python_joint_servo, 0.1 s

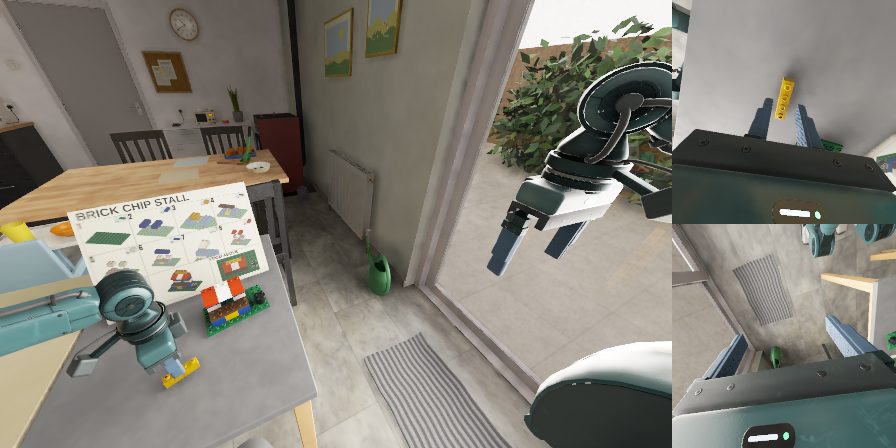R joints 30 111 -7 126 -60 98 -149, 274 -382 315, 0 0 -100, 0 100 0, 110. L joints 85 49 -105 104 83 -74 -9, 440 220 47, -1 0 -100, 91 41 -1, 32. Torso joints 371. Base. Camera 114 -27 540, 80 -25 -54, -30 -95 0
right.servo_j([0.529, 1.943, -0.127, 2.196, -1.055, 1.711, -2.603])
right.gripper.move(0.110)
left.servo_j([1.491, 0.849, -1.826, 1.815, 1.445, -1.285, -0.157])
left.gripper.move(0.032)
torso.move(0.371)
base.move(0.000, 0.000, 0.000)

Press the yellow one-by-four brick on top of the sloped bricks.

right.servo_j([0.527, 1.943, -0.125, 2.196, -1.055, 1.711, -2.603])
left.servo_j([1.465, 0.841, -1.834, 1.799, 1.425, -1.262, -0.158])
